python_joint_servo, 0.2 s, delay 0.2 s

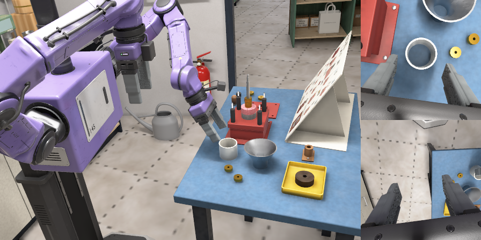R joints 154 45 71 110 95 128 -163, 340 -152 368, 0 0 -100, 0 100 0, 66. L joints 129 39 51 128 -86 -66 -79, 472 113 92, 46 -6 -88, -14 -99 0, 72. Torso joints 668. Base. Camera 634 -855 710, -24 83 -50, 97 22 -11
right.servo_j([2.693, 0.779, 1.239, 1.915, 1.653, 2.242, -2.844])
right.gripper.move(0.066)
left.servo_j([2.243, 0.683, 0.890, 2.238, -1.504, -1.153, -1.380])
left.gripper.move(0.072)
torso.move(0.668)
base.move(0.000, 0.000, 0.000)

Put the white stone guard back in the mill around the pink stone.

left.servo_j([2.214, 0.672, 0.881, 2.218, -1.539, -1.134, -1.377])
